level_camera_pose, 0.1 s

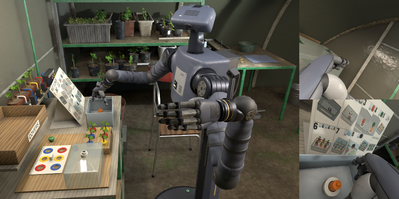R -316 699 1423, 0 100 1, -85 0 52, 72, tips 15 -12 123, 16 106 124, 6 44 76, -10 40 66, -22 39 60. L 47 298 577, -96 13 23, 27 36 89, 96, tips 15 12 123, 21 -106 124, 4 -106 125, -13 -107 122, -28 -104 102. Base. Camera 828, 0 43 90, 100 0 0
R421675606500600501415500552072t500500500i500500500m500500500r500500500l500500500 L512575394404513523527536589096t500500500i500500500m500500500r500500500l500500500 B500500500

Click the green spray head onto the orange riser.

R421675605500600500415500552063t500510502i500494501m500499499
